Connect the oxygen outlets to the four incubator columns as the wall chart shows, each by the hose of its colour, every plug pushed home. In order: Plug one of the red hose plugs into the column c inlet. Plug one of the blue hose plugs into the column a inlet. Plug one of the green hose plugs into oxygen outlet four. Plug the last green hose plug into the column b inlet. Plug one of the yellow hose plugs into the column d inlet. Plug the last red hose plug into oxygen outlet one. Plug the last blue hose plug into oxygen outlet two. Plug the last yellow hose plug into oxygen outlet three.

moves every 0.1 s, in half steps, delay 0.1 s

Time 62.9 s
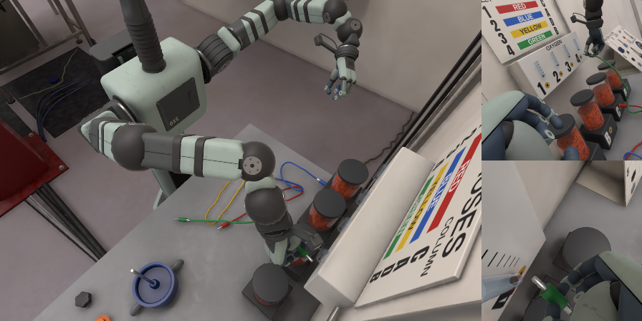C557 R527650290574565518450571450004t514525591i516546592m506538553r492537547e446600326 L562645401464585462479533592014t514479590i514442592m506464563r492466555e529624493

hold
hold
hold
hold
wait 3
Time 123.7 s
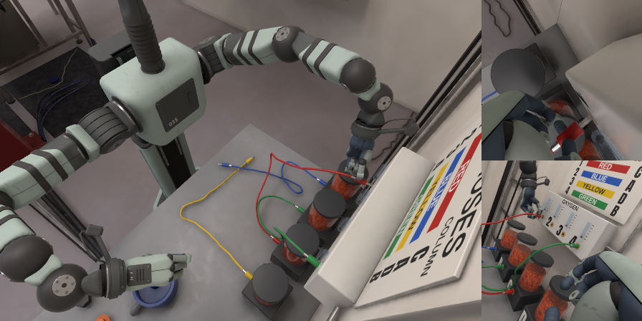C557 R461645286533585541594467491013t514521590i514558591m505537562r492534555e365624306 L566649330472542414477410463002t515472590i516452592m506462553r492464547e526607412

L508500503
L508500506
L508500506
L507500505
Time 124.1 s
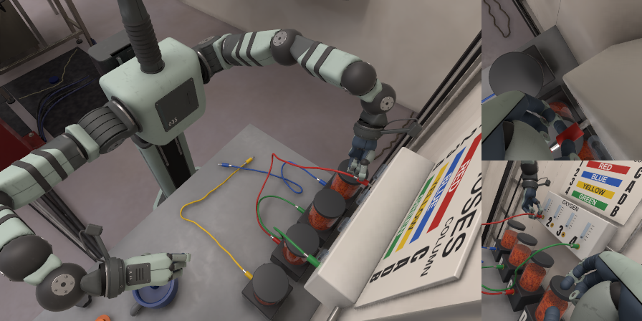C557 R461645286533585541594467491013t514521590i514558591m505537562r492534555e365624306 L567649331472542414477410463002t514472590i516452592m506462553r492464547e526608410

hold
hold
hold
L507500502
L511498498498498501500
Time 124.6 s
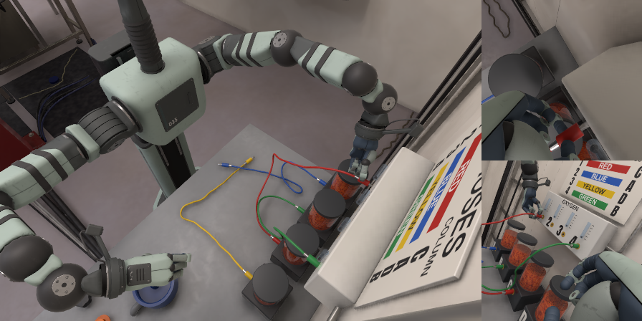C557 R461645286533585541594467491013t514521590i514558591m505537562r492534555e365624306 L568649330472542414477410463002t514472590i516452592m506462553r492464547e525609409

L513498494
L515498492
L515498492
L515500492t505485492i503517488
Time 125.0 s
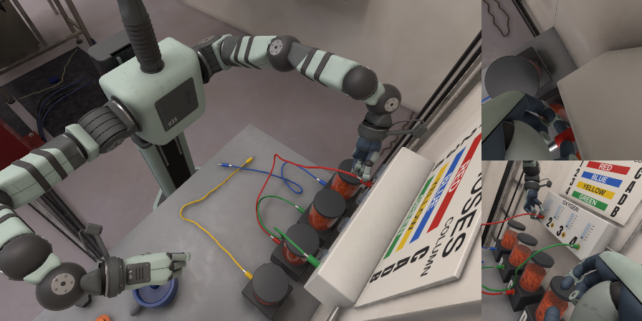C557 R461644286533585541594467491013t514521590i514558591m505537562r492534555e366624306 L569649329472541413478409464002t513472590i516452592m506462553r492464547e523611405

hold
L510500496
hold
hold
